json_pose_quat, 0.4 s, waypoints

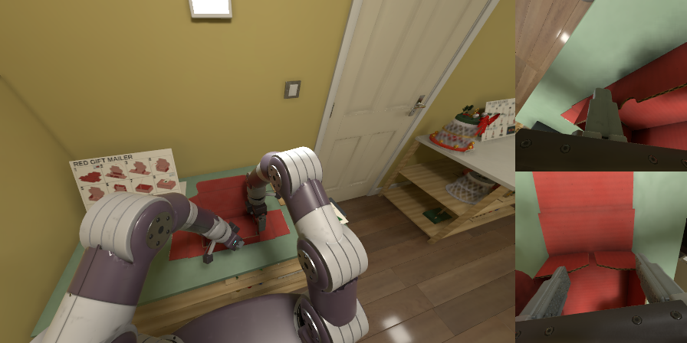R 433 -118 80, -7 0 -100, -99 -14 7, 87. L 350 -27 68, 6 -41 -91, 82 54 -19, 0. Base. Camera 21 -19 724, 73 -18 -66, -23 -97 0
{"right": {"position": [0.433, -0.118, 0.080], "rotation": [0.023, 0.755, -0.655, -0.029], "gripper": 0.087}, "left": {"position": [0.350, -0.027, 0.068], "rotation": [0.124, 0.448, 0.869, -0.171], "gripper": 0.000}, "base": [0.000, 0.000, 0.000]}

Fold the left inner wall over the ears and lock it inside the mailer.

{"right": {"position": [0.430, -0.111, 0.066], "rotation": [0.003, 0.704, -0.710, -0.003], "gripper": 0.088}, "left": {"position": [0.334, -0.004, 0.072], "rotation": [0.119, 0.414, 0.889, -0.155]}}
